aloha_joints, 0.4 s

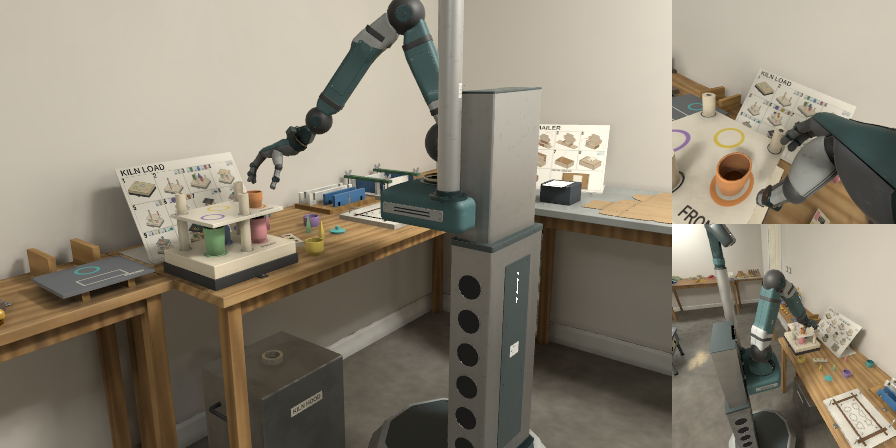R joints -30 12 131 -13 33, 487 287 1025, 8 43 -90, 99 8 12, 71, tips 15 4 125, 22 90 126, 4 90 125. Torso joints 650. Base. Camera -808 1327 1326, 67 -69 -25, -72 -69 -3
[-0.531, 0.213, 2.294, -0.233, 0.578, 0.74, 0.015, 0.004, 0.125, 0.022, 0.090, 0.126, 0.004, 0.090, 0.125, 0.650, 0.000, 0.000, 0.000]

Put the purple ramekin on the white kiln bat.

[-0.350, 0.297, 2.282, -0.245, 0.428, 0.75, 0.015, 0.004, 0.125, 0.022, 0.090, 0.126, 0.004, 0.090, 0.125, 0.650, 0.000, 0.000, 0.000]
